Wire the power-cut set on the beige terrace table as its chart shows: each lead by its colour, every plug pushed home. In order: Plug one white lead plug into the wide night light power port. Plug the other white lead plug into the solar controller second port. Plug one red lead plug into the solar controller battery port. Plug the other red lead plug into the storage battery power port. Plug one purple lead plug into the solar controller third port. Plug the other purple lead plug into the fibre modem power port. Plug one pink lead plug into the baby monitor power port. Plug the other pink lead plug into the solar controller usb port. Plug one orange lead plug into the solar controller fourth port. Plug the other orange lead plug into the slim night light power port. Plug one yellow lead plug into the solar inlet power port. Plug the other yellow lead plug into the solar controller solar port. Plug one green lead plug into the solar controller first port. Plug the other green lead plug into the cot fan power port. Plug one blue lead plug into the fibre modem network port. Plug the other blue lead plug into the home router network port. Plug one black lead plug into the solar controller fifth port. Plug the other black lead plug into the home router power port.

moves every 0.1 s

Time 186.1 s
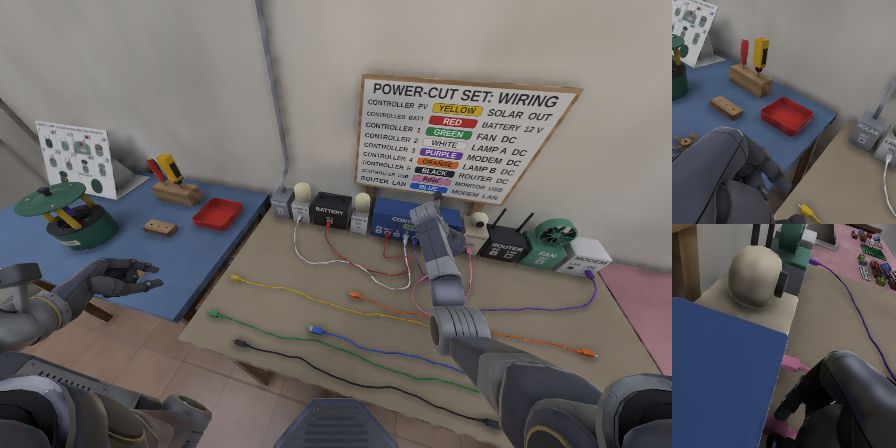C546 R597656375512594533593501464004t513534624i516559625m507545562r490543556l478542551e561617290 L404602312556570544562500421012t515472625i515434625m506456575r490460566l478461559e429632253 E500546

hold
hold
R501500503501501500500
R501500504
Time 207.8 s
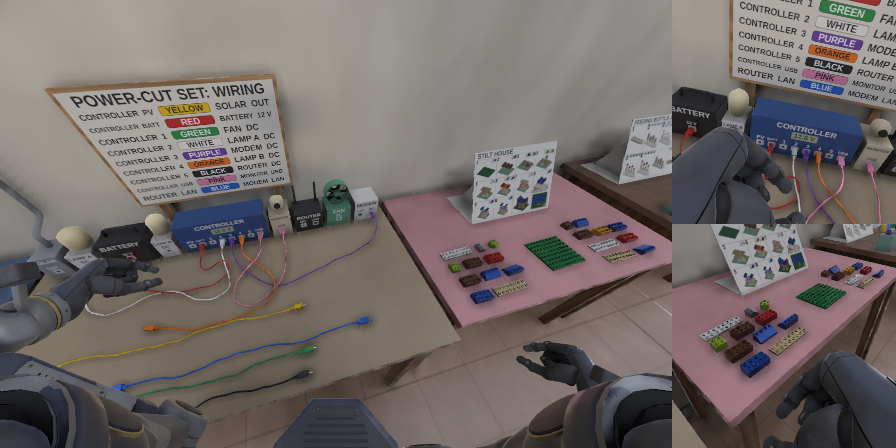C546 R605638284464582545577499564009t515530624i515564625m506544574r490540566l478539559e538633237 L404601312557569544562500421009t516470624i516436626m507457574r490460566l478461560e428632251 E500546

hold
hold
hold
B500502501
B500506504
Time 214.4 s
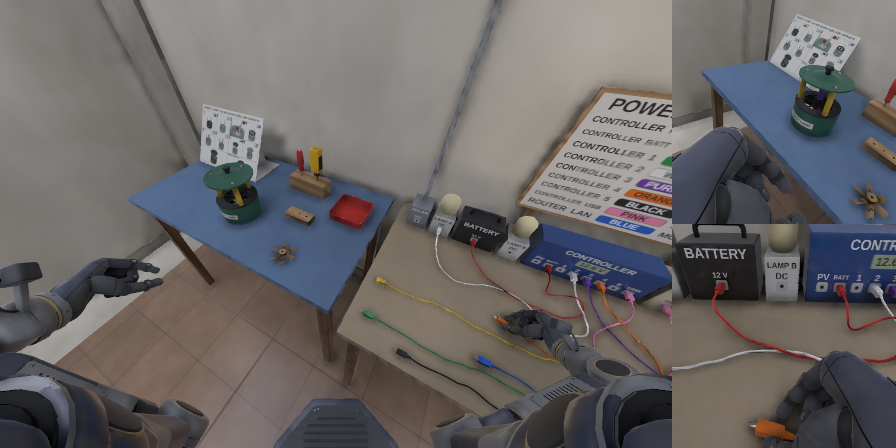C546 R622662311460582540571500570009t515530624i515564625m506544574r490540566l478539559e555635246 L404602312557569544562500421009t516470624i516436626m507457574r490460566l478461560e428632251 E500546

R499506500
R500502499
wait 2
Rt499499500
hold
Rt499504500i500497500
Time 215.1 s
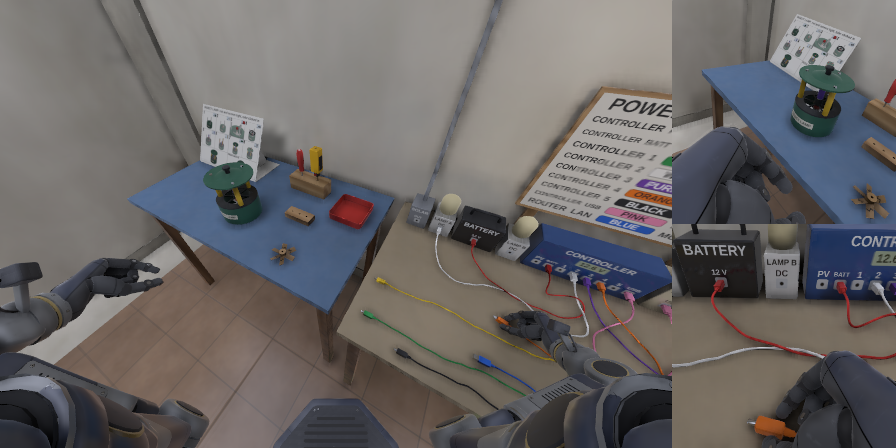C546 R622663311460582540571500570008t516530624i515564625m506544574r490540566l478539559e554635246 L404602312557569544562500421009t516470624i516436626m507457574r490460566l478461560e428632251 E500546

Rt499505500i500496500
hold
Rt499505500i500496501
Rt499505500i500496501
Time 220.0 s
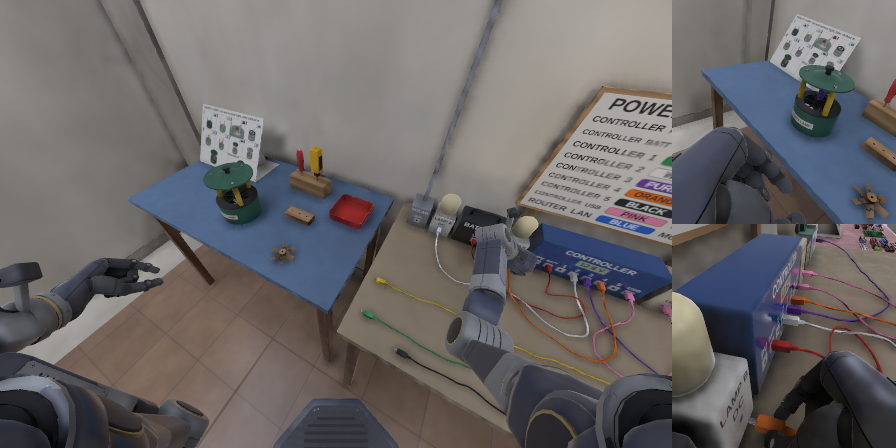C546 R648656361531584545583500444002t516535624i516559625m506545563r490542556l478542551e569618285 L404602312557569544562500421009t516470624i516436626m507457574r490460566l478461560e428632251 E500546

R503499504
R503499503
R502499503
hold
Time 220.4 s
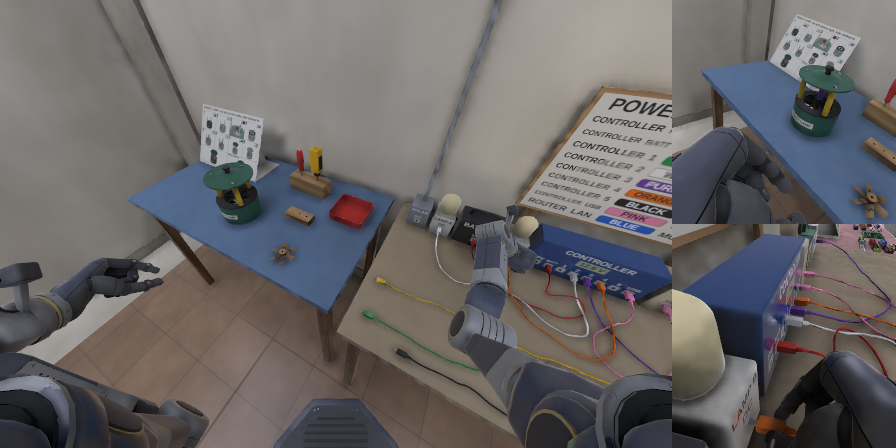C546 R649656362531584545583499444002t515535624i516559625m506545563r490542556l478542551e571617287 L404602312557569544562500421009t516470624i516436626m507457574r490460566l478461560e428632251 E500546

Rt502507498i501492497
Rt503509497i502490496
Rt503511497i502488496
Rt503515495i503485494
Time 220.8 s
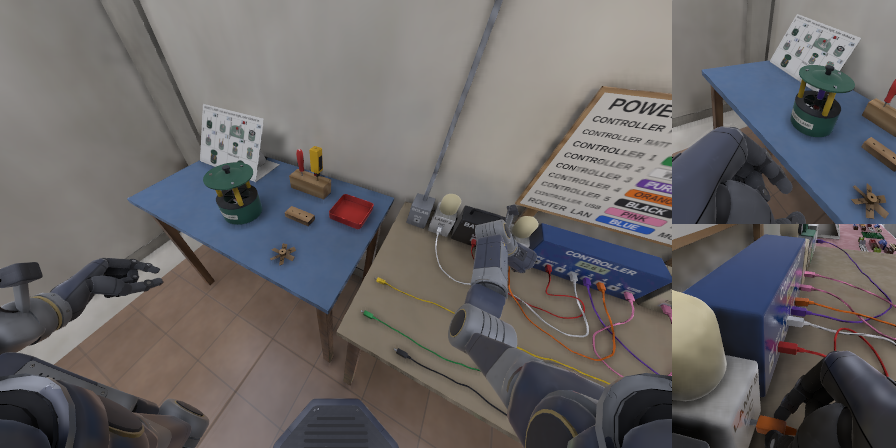C546 R649656363531584545583499444001t516535624i516558625m506545563r490542556l478542551e571616287 L404602312557569544562500421009t516470624i516436626m507457574r490460566l478461560e428632251 E500546

R501500502500502500500t504523491i504478490
R502500503500504500500t504525490i505475489
R502500505500504500500m500500499
R501501506501505500500r500501499
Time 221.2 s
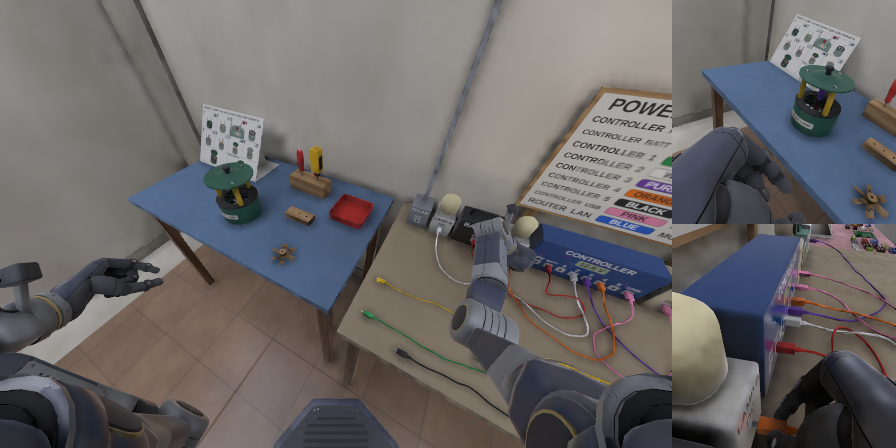C546 R650656363533584543580499440000t514536624i516558625m506545563r490542556l478542551e572614290 L404602312557569544562500421009t516470624i516436626m507457574r490460566l478461560e428632251 E500546

R502501507501505500500t507524490
R502500507500505500500
R502499507500504500500
R502499507501503500500
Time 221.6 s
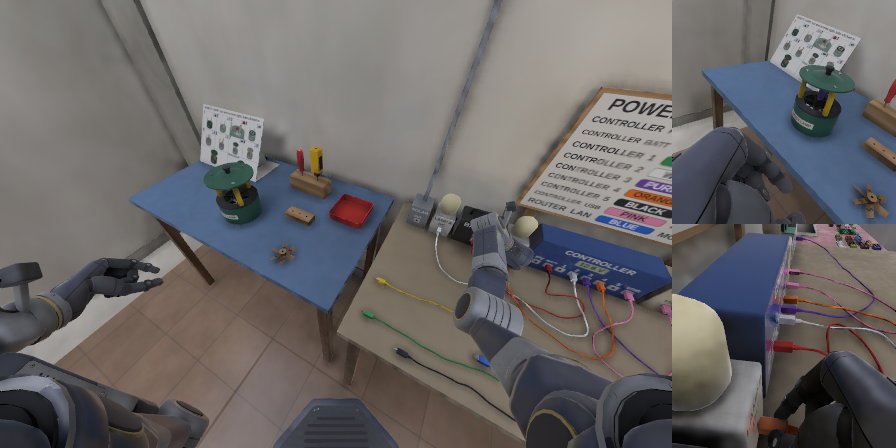C546 R650656365536584540575499434000t513537624i516559625m506545563r490543556l478542551e573610294 L404602313557569544562500421009t516470624i516436626m507457574r490460566l478461560e428632251 E500546

R502499505501502500500
hold
R502500504
hold
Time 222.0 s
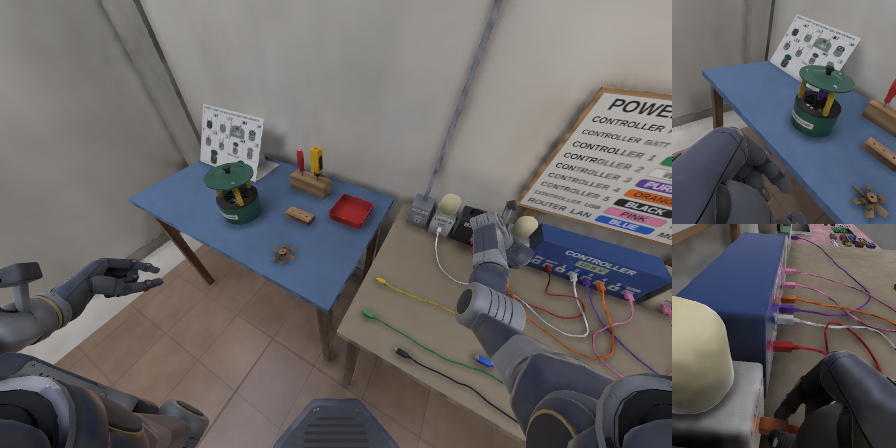C546 R651656365537584540574500432000t513537623i516559625m506545563r490543556l478542551e574608295 L404602313557569544562500421009t516470624i516436626m507457574r490460566l478461560e428632251 E500546

Rt509523490i505475488
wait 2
R501500502501495500500
R501500499501492500500
R501500497501490500500
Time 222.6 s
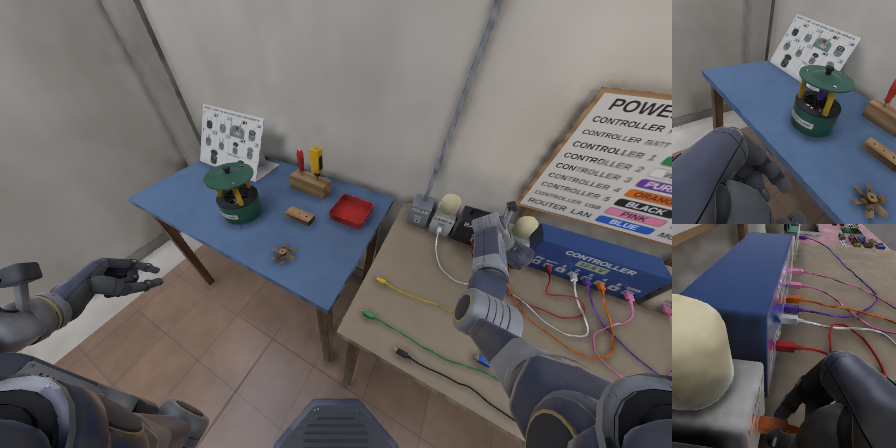C546 R650656365534584542577500437000t514537624i516559625m506545563r490543556l478542551e573611292 L404602312557569544562500421009t516470624i516436626m507457574r490460566l478461560e428632251 E500546

R501500495500491499500
R500500496500494499500
Rt506522491i504478490
Rt506524490i505476489
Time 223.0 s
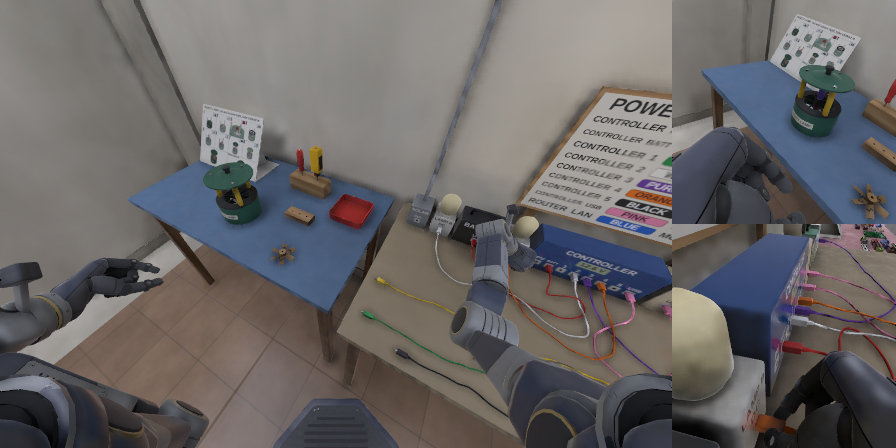C546 R650656364531584545583500444000t517536624i516558625m506545563r490543556l478542551e571615288 L404602312557570544562500421009t516470624i516436626m507457574r490460566l478461560e428632251 E500546

R500499498
Rt504519493i503481492
Rt501507498i502494498
Rt500499500i501501500
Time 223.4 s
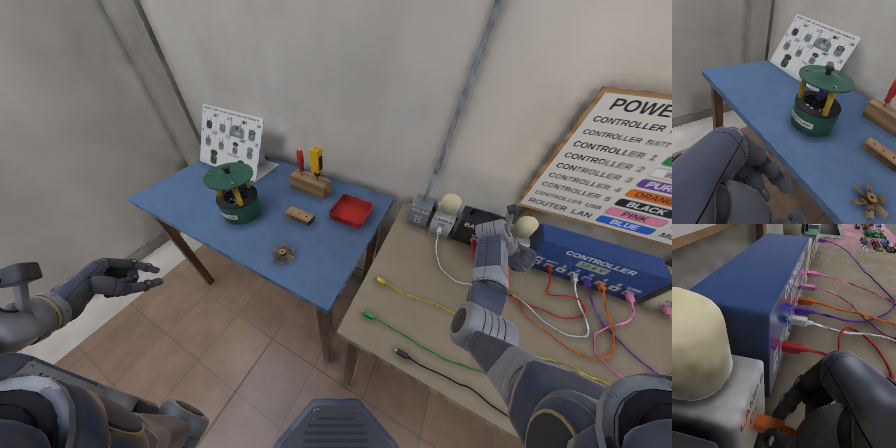C546 R650656363531584545583500444001t518536624i518558625m506545563r490543556l478542551e571616288 L404602312557570544562500421009t516470624i516436626m507457574r490460566l478461560e428632251 E500546

Rt499498500i499502500
Rt500497500i499503500
Ri499503500
hold
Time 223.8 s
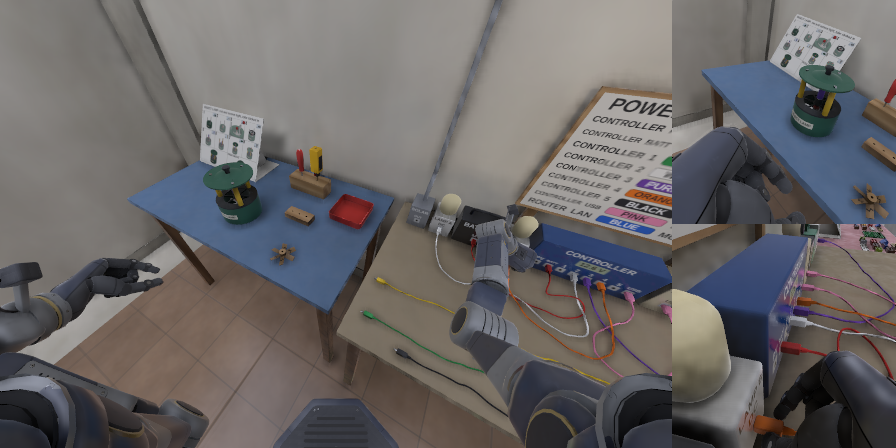C546 R650656363531584545583500444006t518532624i517561625m506545563r490543556l478542551e571616288 L404602312557570544562500421009t516470624i516436626m507457574r490460566l478461560e428632251 E500546

Ri500501500
R499498499t499498500i499500500m500499504r500498504l500498502
R495489495t498498500i499501500m500498507r500499503l501498503
R488479490m500499508r500498507l501498506
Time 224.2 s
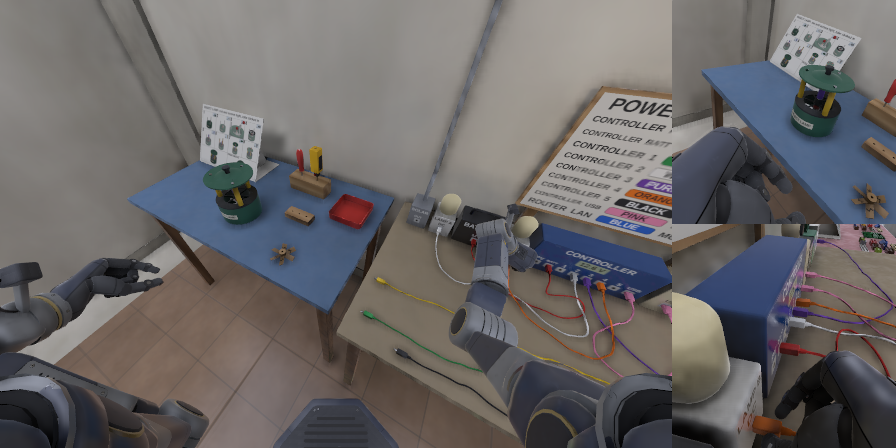C546 R649654363531584545583500444007t517531624i516563625m506544566r490542559l478540553e570616287 L404602312557570544562500421009t516470624i516436626m507457574r490460566l478461560e428632251 E500546

R477474486500497500500t498499500
R468474484500493500500m500501504r500500504
R464478483500488500500m500500502r500500502l500500502
R463484484500484500500m500500502r500500502l500500502
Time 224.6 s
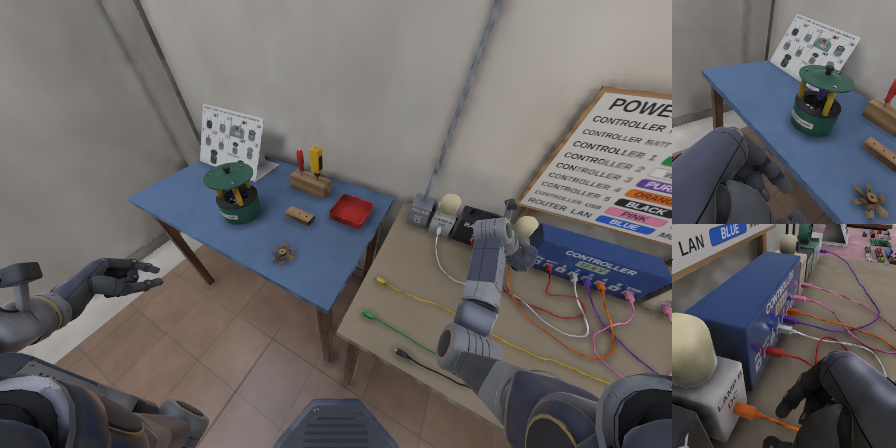C546 R637644356526584548588500453009t515530624i516564625m507544572r490541564l479539558e563624279 L404602312557570544562500421009t516470624i516436626m507457574r490460566l478461560e428632251 E500546

R463489487501482500500m500500502
R464492488501482500500
R465493489500482500500r500499501
R467495490500482501500
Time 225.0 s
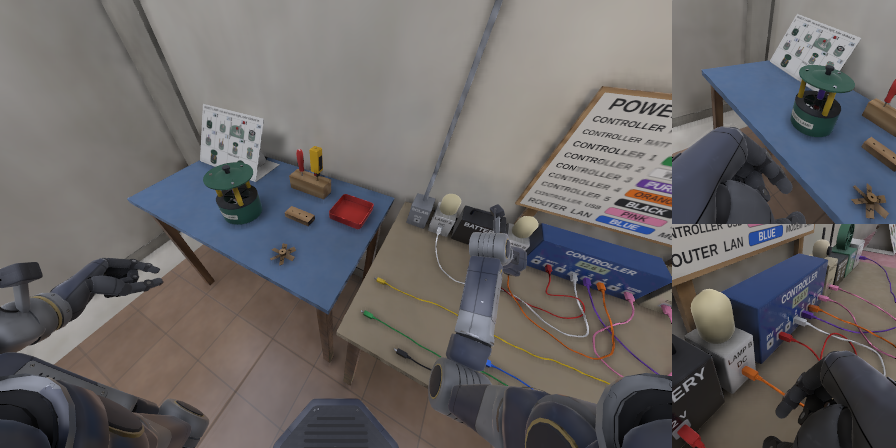C546 R620639352513583554597499478009t515530624i516564625m507544574r490541565l479539559e557631265 L404602312557570544562500421009t516470624i516436626m507457574r490460566l478461560e428632251 E500546

R468497491500481501500
R468498491501481500500
R468498491501482500500
R469499491501482500500
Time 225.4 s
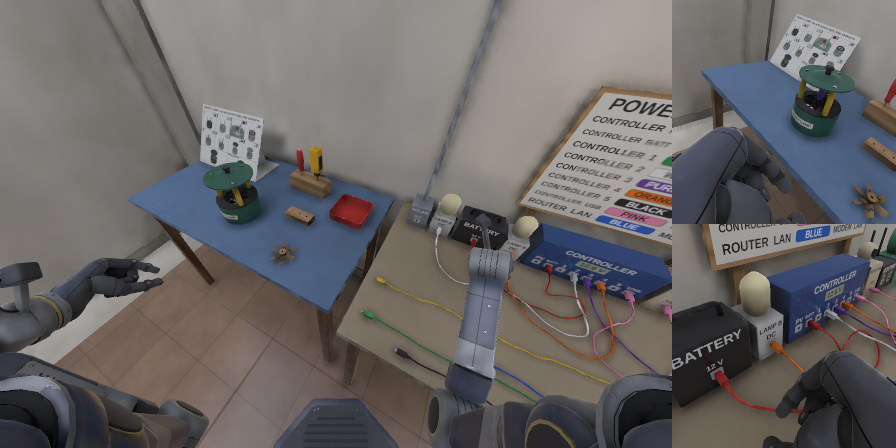C546 R605638348497583556600500505009t515530624i516564625m507544574r490540566l479539559e554634253 L404602312557569544562500421009t516470624i516436626m507457574r490460566l478461560e428632251 E500546

R470500492500482501500
R470501492500482501500
R471501493500482500500
R471501493501482500500
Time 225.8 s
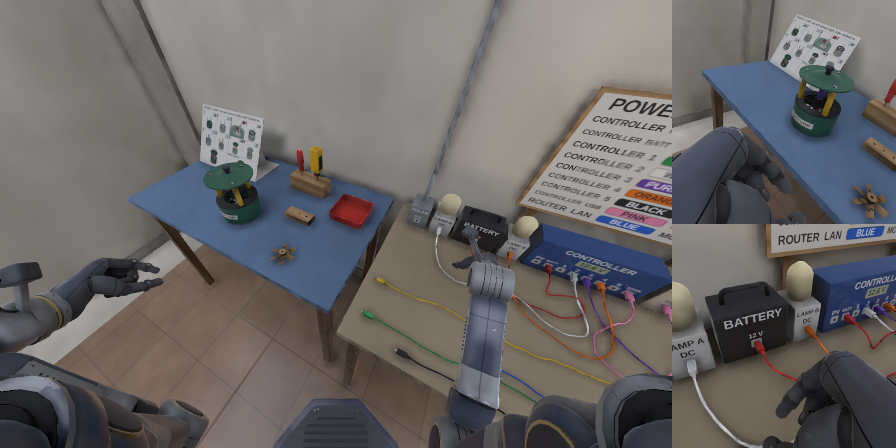C546 R592639345482583553595500532009t515530624i516564625m507544574r490540566l479539559e552635244 L404602312557569544562500421009t516470624i516436626m507457574r490460566l478461560e428632251 E500546

R472502493501482501500
R473503493500482501500
R473504494500482501500
R473505495501482501500
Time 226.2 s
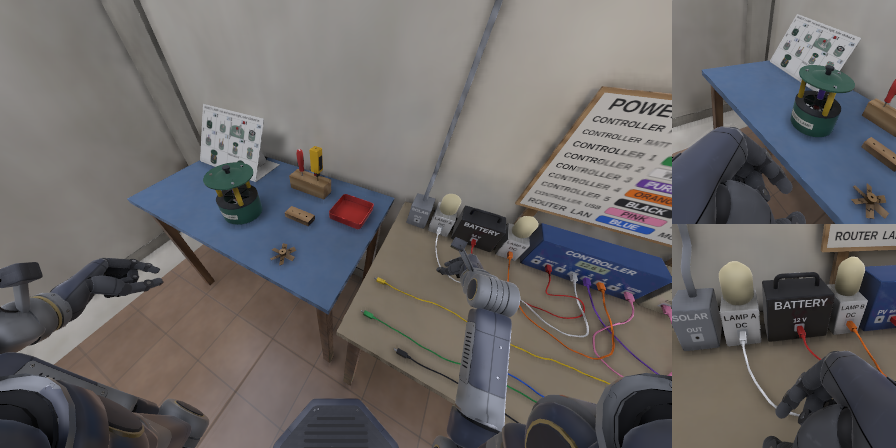C546 R579640342468583546582500557009t515530624i516564625m507544574r490540566l479539559e550635237 L404602312557569544562500421009t516470624i516436626m507457574r490460566l478461560e428632251 E500546

R475505495501482501500
R478506495500483500500
R482506496500486500500
R486506497500488501500
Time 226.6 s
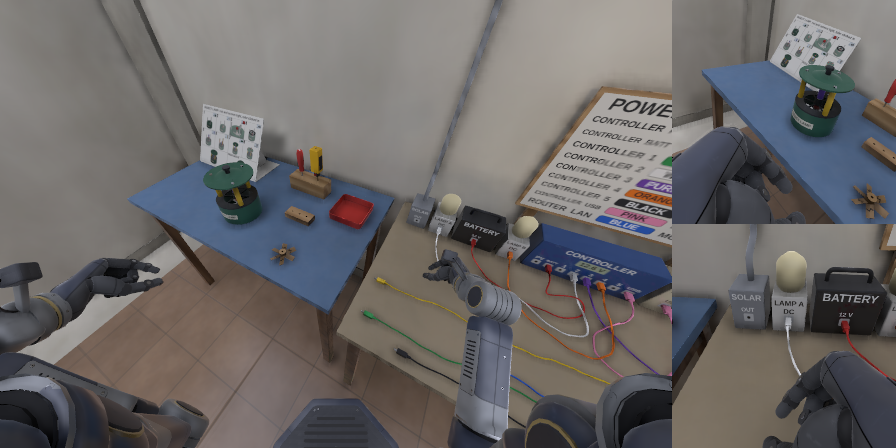C546 R568642340457582538566500575009t515530624i516564625m507544574r490540566l479539559e549634234 L404602312557569544562500421009t516470624i516436626m507457574r490460566l478461560e428632251 E500546

R491507498500492501500
R494507499500495500500
R496504499
hold
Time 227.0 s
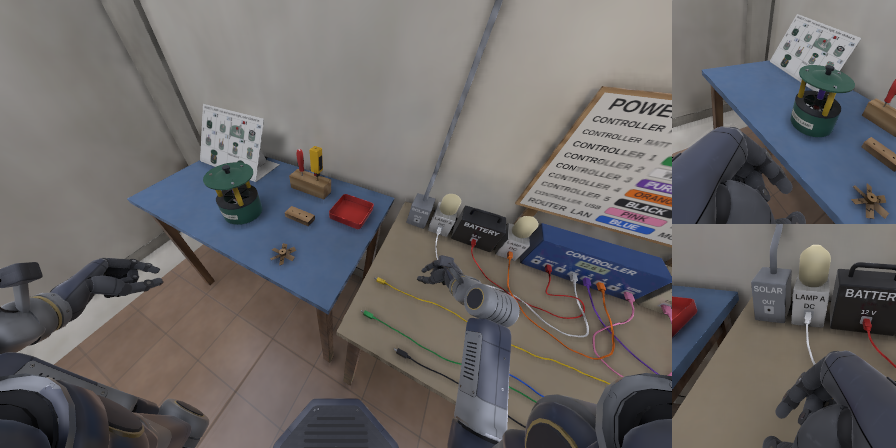C546 R565645339454582534559500581009t515530624i516564625m507544574r490540566l479539559e549634233 L404602312557569544562500421009t516470624i516436626m507457574r490460566l478461560e428632251 E500546

hold
hold
B499504501
B496516502
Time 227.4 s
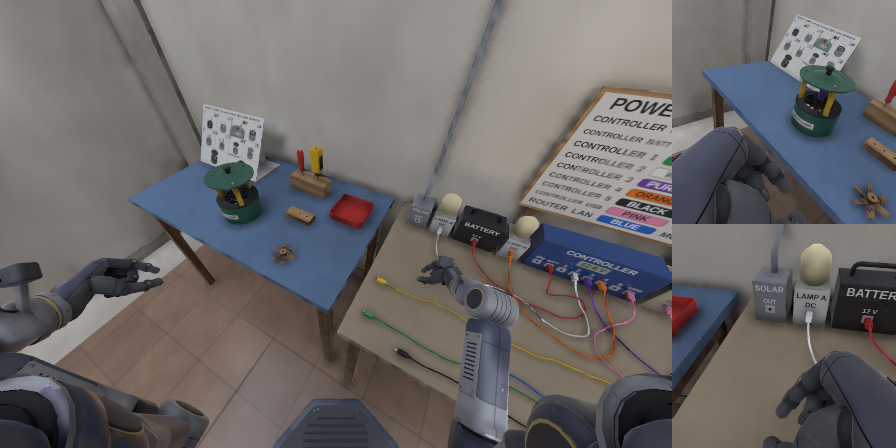C546 R564645339454582534559501581009t515530624i516564625m507544574r490540566l479539559e549634233 L404601312556570544562500421009t516470624i516436626m507457574r490460566l478461560e428632251 E500546

B492529504
B490536506
R496498498 B491532505
B494520503
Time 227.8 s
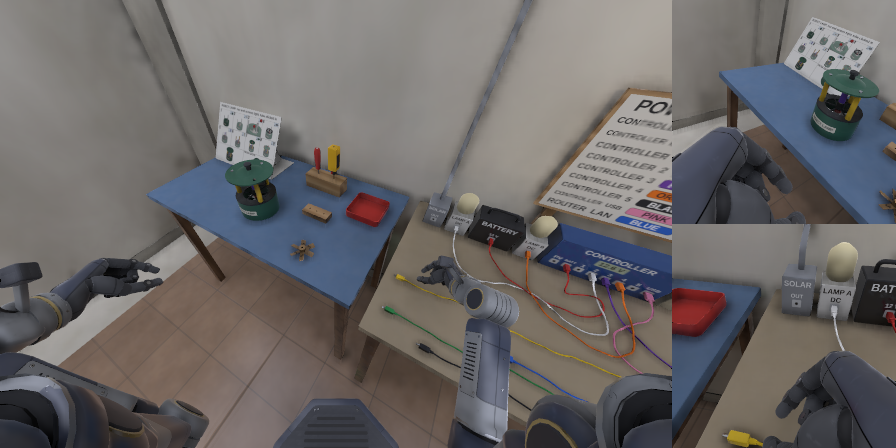C545 R566645340454582534559500580009t515530624i516564625m507544574r490540566l479539559e552634234 L405602313557569544562500421009t516470624i516436626m507457574r490460566l478461560e432632252 E500546

R505502501500500501500
hold
hold
hold
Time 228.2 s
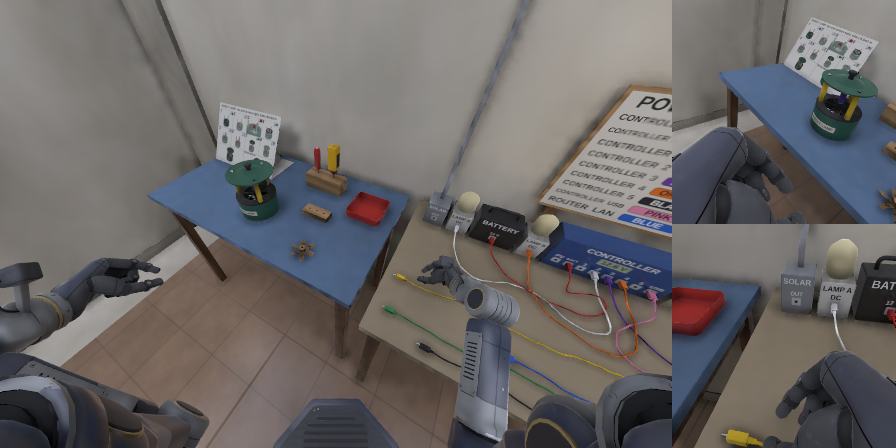C546 R565645339453582534559501580009t515530624i516564625m507544574r490540566l479539559e548634233 L404602312556570544562500421009t516470624i516436626m507457574r490460566l478461560e427632251 E500546

hold
hold
hold
R501501500
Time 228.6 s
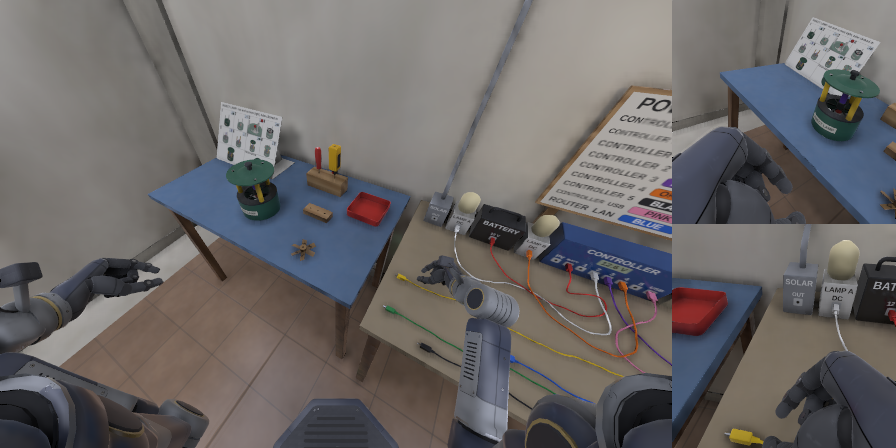C546 R565645339453582534559501581009t515530624i516564625m507544574r490540566l479539559e549634233 L404602312557569544562500421009t516470624i516436626m507457574r490460566l478461560e428632251 E500546

R496506503500499500500
R492513508500498500500
R489519512501496500500
R487523514501495500500
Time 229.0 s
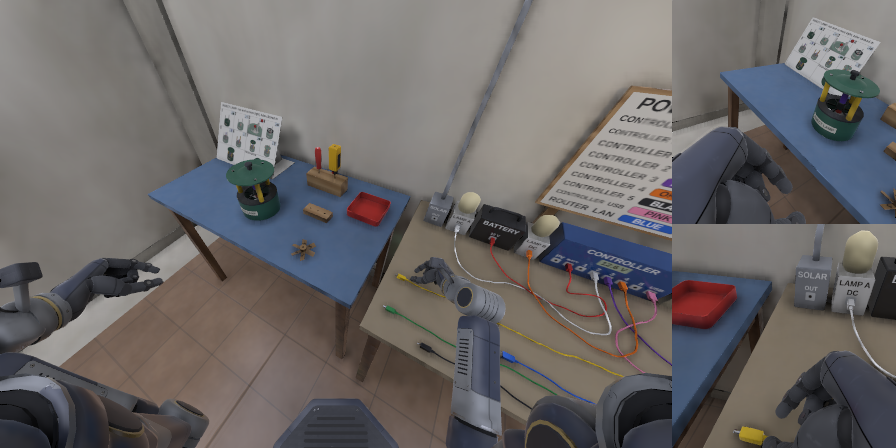C546 R561652343452582532556500583009t515530624i516564625m507544574r490540566l479539559e549634234 L404602312557569544562500421009t516470624i516436626m507457574r490460566l478461560e428632251 E500546

R488523512500496500500
R491521509
R494517506
R496514503
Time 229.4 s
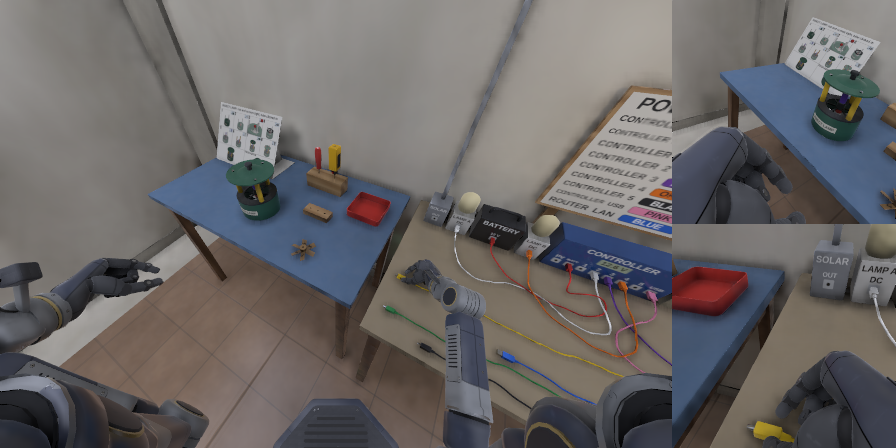C546 R557660347451582530553501585009t515530624i516564625m507544574r490540566l479539559e550635235 L404602312557569544562500421009t516470624i516436626m507457574r490460566l478461560e428632251 E500546

R498511501
R500509500
R500505500
hold
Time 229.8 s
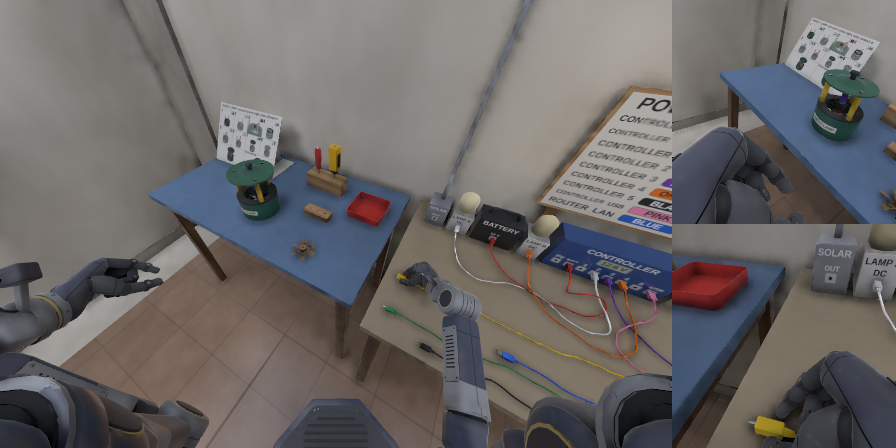C546 R557663348451582531554500584009t515530624i516564625m507544574r490540566l479539559e550635235 L404602312557569544562500421009t516470624i516436626m507457574r490460566l478461560e428632251 E500546

hold
Rt500505500i500496500
hold
Ri500496500
Rt499505500i500496500
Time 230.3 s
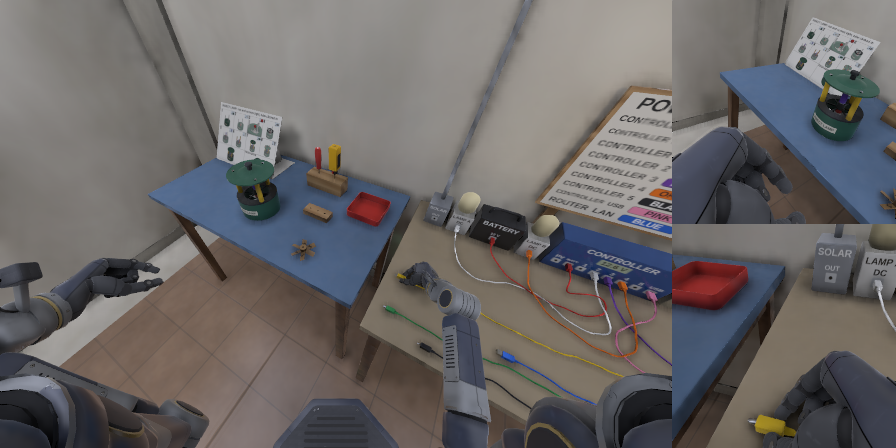C546 R557663348451582530553501584004t516533625i516560625m507544574r490540566l479539559e550634235 L404602312557569544562500421009t516470624i516436626m507457574r490460566l478461560e428632251 E500546

Rt499505500i500496500
Rt499503499i500497499
Rt500511496i502490496m500500498r500501498l500500499
Rt501518493i503484493m500500497r500500497l500500497
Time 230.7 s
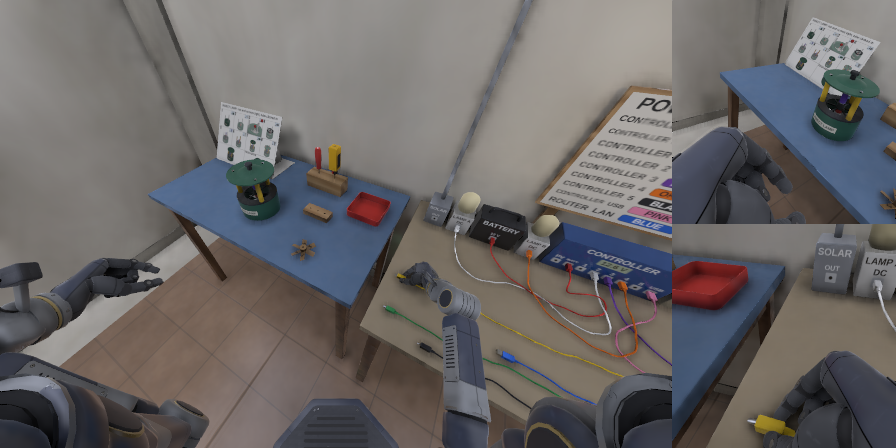C546 R557663348451582530553501584001t516535625i516558625m507544573r490540565l479539559e550634235 L404602312557569544562500421009t516470624i516436626m507457574r490460566l478461560e428632251 E500546

Rt501520492i503482493l501500497
Rt500517494i502485494m500500497r500500497
Rt500510497i502491497m500500497r500500497l501501498
Rt499508498i501492498m500500497l500500498
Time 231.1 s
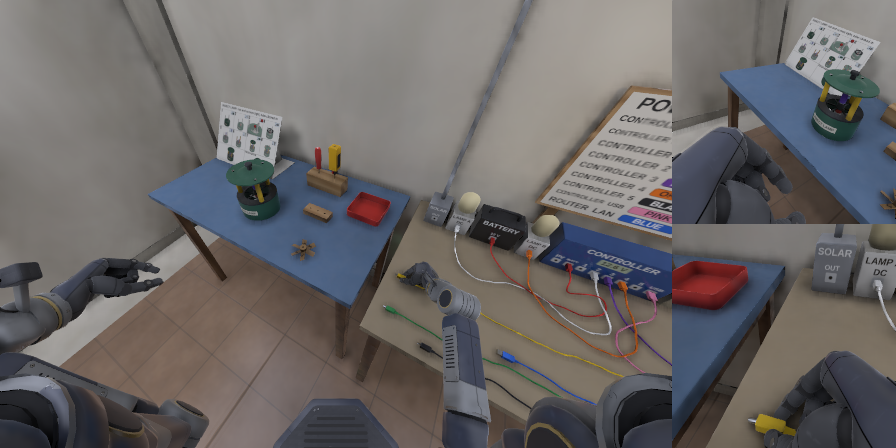C546 R557663348451582530554501584001t516536624i516558625m507544569r490540561l479540555e550634235 L404602312557569544562500421009t516470624i516436626m507457574r490460566l478461560e428632251 E500546

Rm500500497r500500497l500500498
Rm500500497l500500498
Rt500510496i502490496m500500497r500501497l500501498
R501497499t500514495i502487495m500500497l500501498
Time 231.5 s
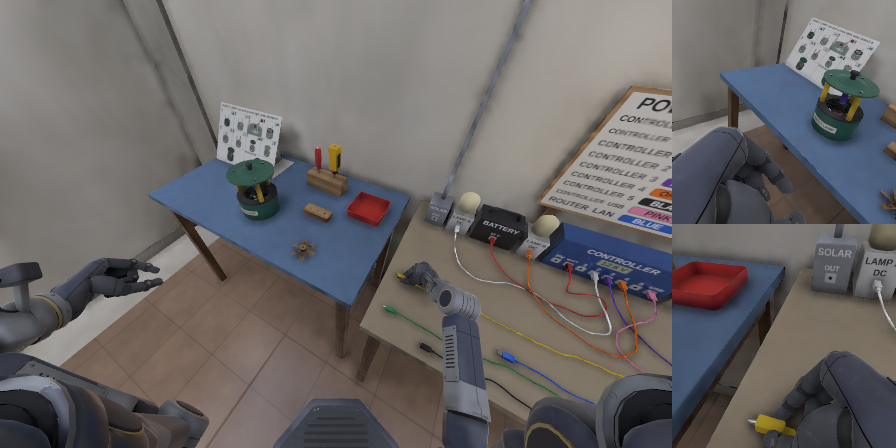C546 R557663348451582530553501584001t516535624i516558625m507544566r490540558l479540553e550634235 L404602312557569544562500421009t516470624i516436626m507457574r490460566l478461560e428632251 E500546

R503490498t500512496i502489496m500500497l500501498
R506480499t500508498i501492498r499501498
R509473501m500501498l500501499
R514470507
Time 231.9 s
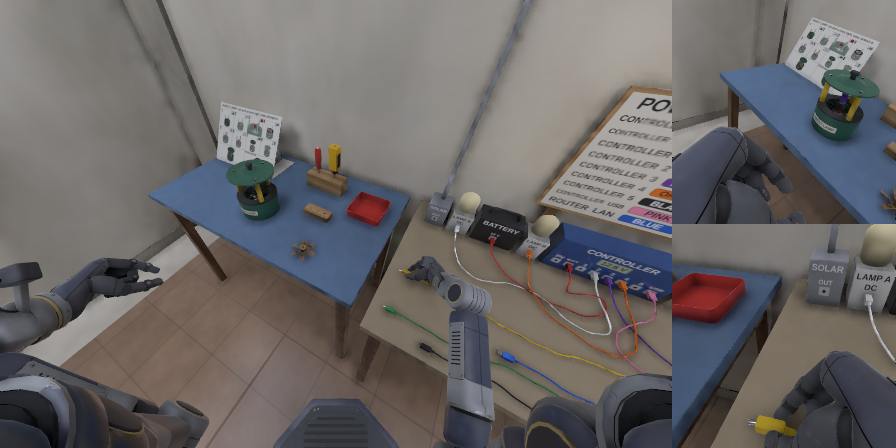C546 R560654348451582531554500584002t516535624i516558626m507545563r490541556l478541551e550635237 L404602312557569544562500421009t516470624i516436626m507457574r490460566l478461560e428632251 E500546

R519469516r500502499
R521474522
R519484523
R515492520
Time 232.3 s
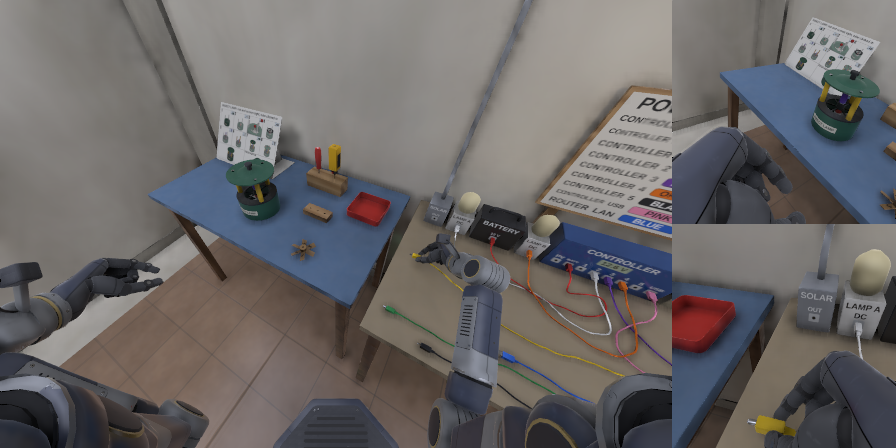C546 R568645357451582530553501585002t516535624i516558626m507545563r490543556l478542551e553634250 L404602312557569544562500421009t516470624i516436626m507457574r490460566l478461560e428632251 E500546

R511496516
R507499511
hold
hold
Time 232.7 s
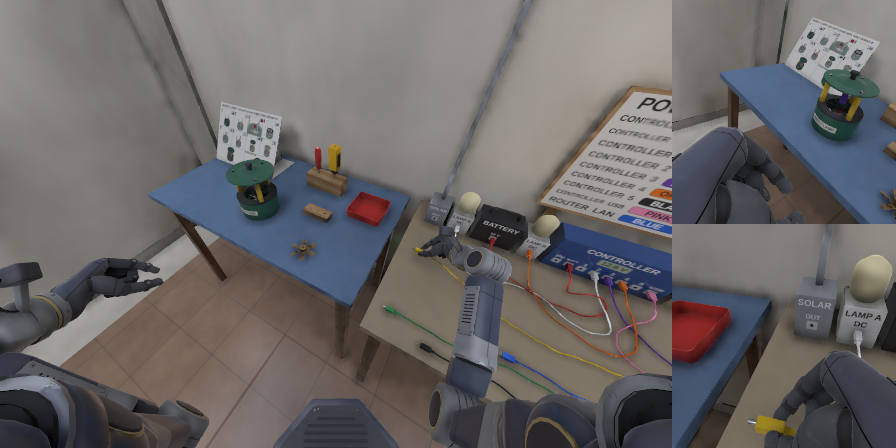C546 R571645361451582530553501585002t516535624i516558626m507545563r490543556l478542551e555633256 L404602312557569544562500421009t516470624i516436626m507457574r490460566l478461560e428632251 E500546

R500499499501500499500
hold
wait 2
R501499498 B500500501
R504499496500501500500 B502501503
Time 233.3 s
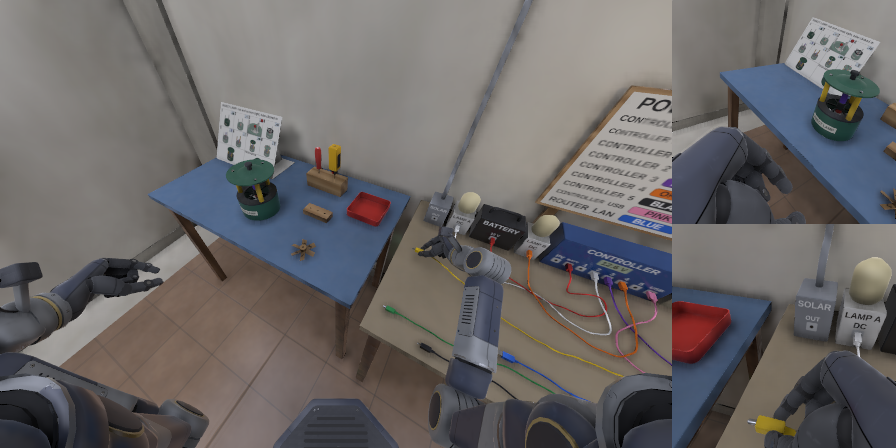C546 R571645361452582531553500585002t516535624i516558626m507545563r490543556l478542551e555633256 L404602312557569544562500421009t516470624i516436626m507457574r490460566l478461560e428632251 E500546

R509500492t501509497 B503502506
R512501490500502500500 B505502509
R514500486500502500500 B507503511
R518500483500503500500 B508504514
